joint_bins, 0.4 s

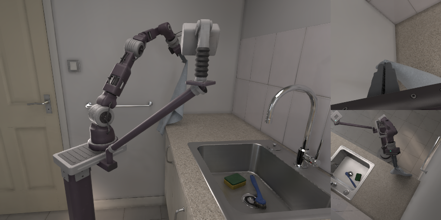R joints 9 29 31 45 -28 59 60, 719 -14 1350, 77 0 -64, -45 -71 -54, 2. Camera -315 -684 1359, 76 60 -27, 62 -78 2

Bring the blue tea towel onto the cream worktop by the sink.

146 144 120 129 126 120 106 12
